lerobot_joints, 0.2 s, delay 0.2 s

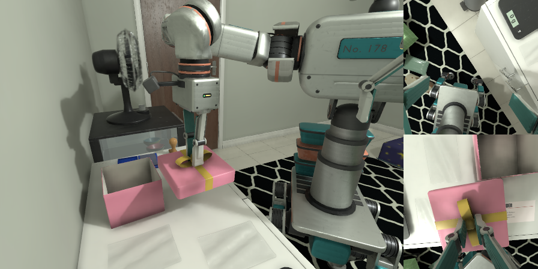R joints 118 60 -114 101 132 -104 108, 543 -418 161, 1 -3 -100, -61 -79 2, 17. L joints 118 6 -96 85 -100 108 -136, 494 -29 264, 0 0 -100, 0 -100 0, 144. Torso joints 257. Camera 928 -241 386, -86 -35 -38, -37 93 -2
{"right_j1.pos": 117.8, "right_j2.pos": 60.1, "right_j3.pos": -114.0, "right_j4.pos": 100.5, "right_j5.pos": 132.1, "right_j6.pos": -103.7, "right_j7.pos": 107.7, "right_grip.pos": 12, "left_j1.pos": 117.9, "left_j2.pos": 5.8, "left_j3.pos": -95.8, "left_j4.pos": 85.3, "left_j5.pos": -100.1, "left_j6.pos": 108.0, "left_j7.pos": -136.3, "left_grip.pos": 100, "t1.pos": 257.5}

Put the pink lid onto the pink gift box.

{"right_j1.pos": 114.9, "right_j2.pos": 61.9, "right_j3.pos": -109.1, "right_j4.pos": 93.9, "right_j5.pos": 132.9, "right_j6.pos": -110.8, "right_j7.pos": 69.2, "right_grip.pos": 10, "left_j1.pos": 117.7, "left_j2.pos": 5.9, "left_j3.pos": -95.9, "left_j4.pos": 85.4, "left_j5.pos": -100.1, "left_j6.pos": 107.8, "left_j7.pos": -136.2, "left_grip.pos": 100, "t1.pos": 258.4}
